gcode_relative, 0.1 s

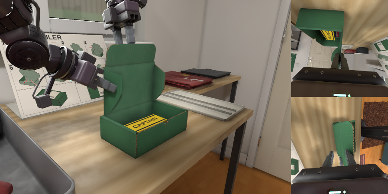R 519 -38 228, -26 0 -97, -97 3 26, 38. L 490 44 141, -2 -87 -50, 100 -3 1, 6. Base. Camera 79 354 276, 64 -70 -30, -73 -68 4

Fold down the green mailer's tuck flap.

T1 G91 G1 X-4.7 Y0.0 Z-3.2 A-0.1 B0.5 C0.2 S38.3
T2 G91 G1 X-0.4 Y0.6 Z0.2 A0.0 B0.0 C0.0 S0.0
